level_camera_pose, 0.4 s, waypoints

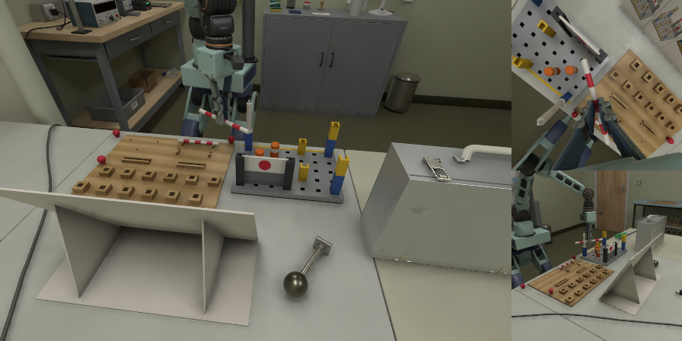R -82 347 668, 0 100 -1, -63 -1 -78, 10. Base. Camera 533, 2 63 78, 100 -3 0
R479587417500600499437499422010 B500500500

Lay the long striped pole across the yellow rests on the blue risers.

R509587407500600499411499455000
